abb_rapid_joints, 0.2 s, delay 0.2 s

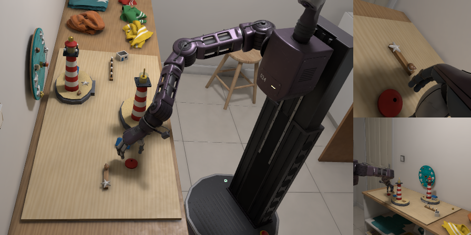R joints 76 17 -106 68 45 -52 77, 625 -45 55, 0 0 -100, 100 -5 0, 56, tips 12 5 105, 20 73 105, 6 73 105, -8 34 55, -18 33 50. Torso joints 711. Base. Camera 1048 777 1032, -44 -63 -64, -88 45 17
MoveAbsJ [75.8,17.2,-105.6,67.6,44.5,-51.6,77.3], vmax, fine, tool0;
g_MoveTo 55.7;
Set_thumb [12.5,5.0,104.8];
Set_index [19.9,73.2,105.4];
Set_middle [5.7,73.5,105.4];
Set_ring [-8.1,33.9,55.4];
Set_little [-17.7,32.8,49.7];
Set_torso [710.6];
Set_base [0.0,0.0,0.0];

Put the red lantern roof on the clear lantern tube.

MoveAbsJ [71.6,12.9,-105.4,60.3,42.5,-48.7,77.3], vmax, fine, tool0;
g_MoveTo 56.0;
Set_thumb [12.5,4.7,104.8];
Set_index [19.8,73.3,105.4];
Set_middle [5.7,73.6,105.4];
Set_ring [-8.1,33.9,55.1];
Set_little [-17.4,32.7,49.6];
